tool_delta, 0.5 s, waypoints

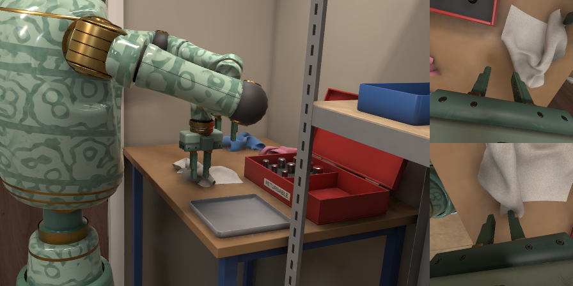R -23 408 1232, 0 100 0, 90 0 44, 26. L 49 342 1398, 0 100 0, -92 0 -39, 40. Base. Camera 449, 1 25 97, 100 -5 0

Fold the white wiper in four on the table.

R500499527500500500500 L500500500 B500500500
